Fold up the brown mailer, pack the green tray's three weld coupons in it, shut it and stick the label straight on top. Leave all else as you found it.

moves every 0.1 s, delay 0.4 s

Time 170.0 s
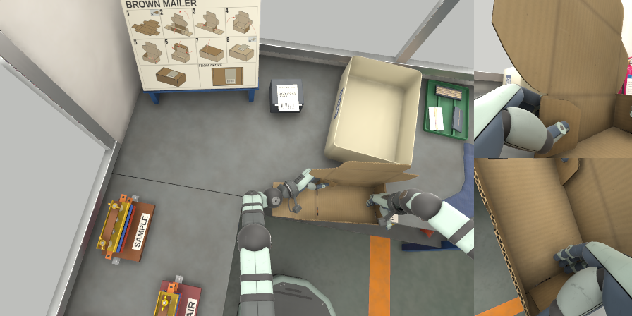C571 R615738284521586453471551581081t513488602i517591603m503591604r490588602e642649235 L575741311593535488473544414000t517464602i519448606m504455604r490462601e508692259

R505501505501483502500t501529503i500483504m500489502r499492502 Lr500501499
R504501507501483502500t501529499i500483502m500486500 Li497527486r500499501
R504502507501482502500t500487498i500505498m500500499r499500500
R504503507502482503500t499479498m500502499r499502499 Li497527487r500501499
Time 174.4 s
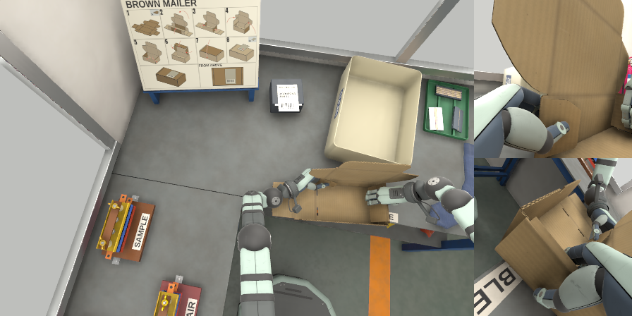C571 R619743295502600500400502506029t513529605i518570605m503570605r489568602e651662234 L575741311593535488473544414000t517464602i519448606m504455605r490460602e508692259

Rt504529484i499481497m500490498r500495500
Rt504532480i499480496m500490497r500494499
Rt504530482i499481496m500491498r500494499
hold
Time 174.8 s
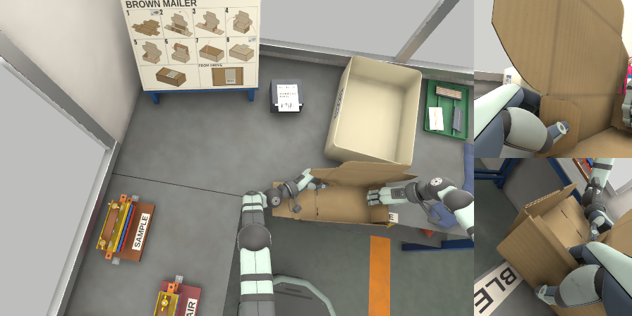C571 R619743295500600500400500506025t513532605i518569605m503570605r489568602e651662234 L575741311593535488473544414000t517464602i519448606m504455605r490460602e508692259

Rt503528483r501495499
hold
hold
R498497501
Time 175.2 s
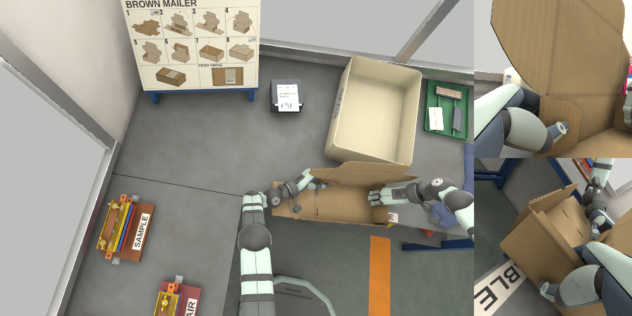C571 R620744295500600499400500506014t514537603i517563605m503564604r489563602e652663234 L575741311593535488473544414000t517464602i519448606m504455605r490460602e508692259

R499497501
R500498500
R501498500
R502498500
R503498500
Rt503526484i500482495m500492498r500495499
Rt503526484i500480494m500490497
hold
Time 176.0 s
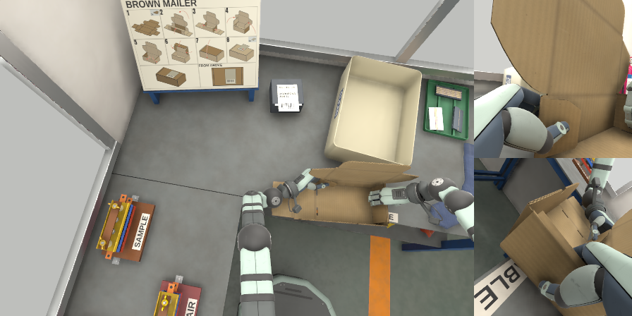C571 R620743295500600500400500506013t513538602i517564605m503564605r490563602e652663234 L575741311593535488473544414000t517464602i519448606m504455605r490460602e508692259

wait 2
R499497500500503492500t501514494i500490498m500495499r500497500
R497496500499505484500t501500500i500500501m500499500r500499500
R498494499498506482500t500500499i500501500m500501500r500501500
R500494497498507483500t500502499i500499500m500499500r500499500e485487505
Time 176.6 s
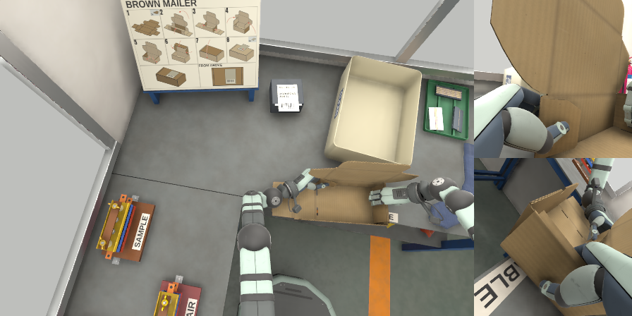C571 R620743295501600500400501506013t513539602i517564605m503564605r489564602e652662234 L575741311593535488473544414000t517464602i519448606m504455605r490460602e508692259

R501494496498510485500i500499500m500498500r500499500
R502495494497513487500t500501499i500499499m500498499r500499499
R502495492497516490500t501497499i500502499m500501499r500501499
R501496492498518492500t501495500i500500499m500498499r501498499
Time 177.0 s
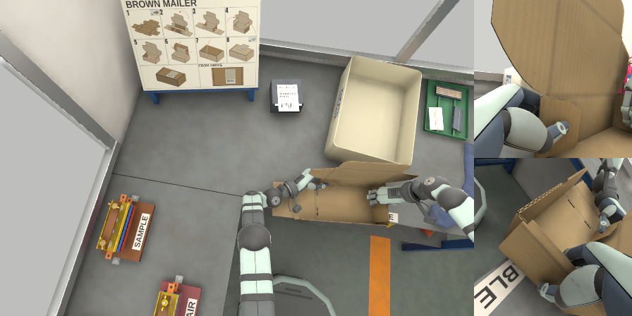C571 R620741295523597497404523514019t513536603i517567605m503568605r489567602e646655235 L575741311593535488473544414000t517464602i519448606m504455605r490460602e508692259

R500497491498519494500t501488501i500504500m500500499r501499500
R499497490498519495500t500487502
R499497490498519495500t499483502i500506501m501502500r500499500
R499497490498519494500r500497500
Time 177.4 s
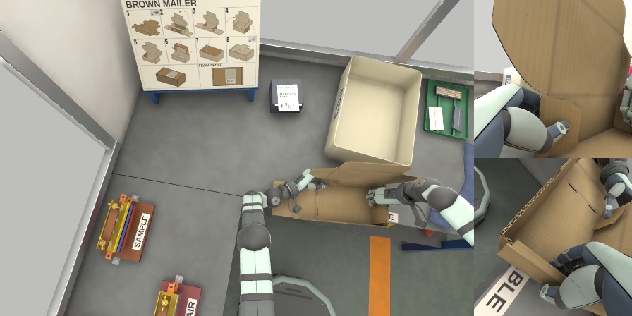C571 R619739292536592485415539535026t513532603i518568605m503573605r490574602e644651235 L575741311593535488472544414000t517464602i519448606m504455605r490460602e508692259

R499498489498519495500t500488500i500505500m501504500r500498500
R499498489498519497500m500504500
R498499488499519497500t500492500i500506500m500507500r499497501
R498499488499519496500t500494500i500505500m500507500r498496502
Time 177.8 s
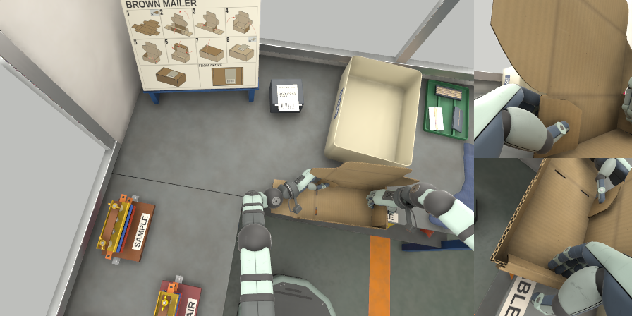C571 R618738288536589473430545555048t512515605i518575606m504577605r490581601e644649235 L575741311593535487472544414000t517464602i519448606m504455605r490460602e508692259

R497500490498520497500t500492500i500507500m500507500r498497503
R496501492498520498500t500491500i500508499m500507500r498496503e499505502
R495501493497520498500t500489500i500509497m500508498r498499502e497506503
R495502495497520498500t500489499i500510495m500509496r498502500
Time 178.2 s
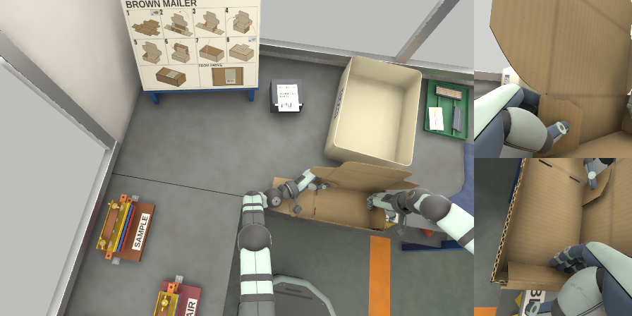C571 R616737284532588464446548569063t513507605i518581605m504584605r491588600e644648234 L575741311593535487472544414000t517464602i519448606m504455605r490460602e508692259

R495503497498520499500t500489497i500512493m500510494r498505497
R495505498500520500500t500491496i500509494m500509494r498505497
R495508500502519501500t501492497i500508495m500505497r497504497
R494510501503519502500t504495498i500502497m500501499r496505496 Lt490477486m500508496r500501499
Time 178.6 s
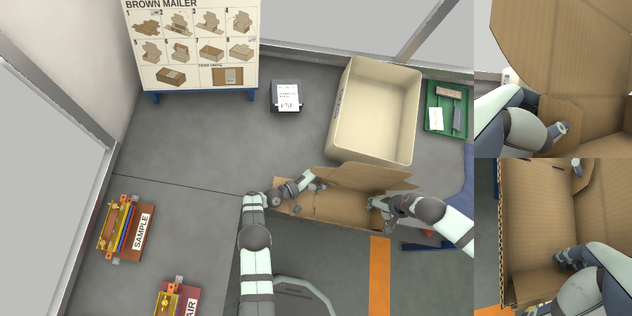C571 R613736282522587455468550580081t513494605i518590604m504594603r490596600e643649235 L575741311593535487472544414000t517464601i519448606m504454605r490460602e508692259

R495509502503517502500t504502501i500495503m500498501r497497501
R495509501502515501500t507505503m500495504r498495503 Lr500499500
R496511500501513500500t510506504i500495503
R497514499500511500500m500495503r497496503 Lr501502499
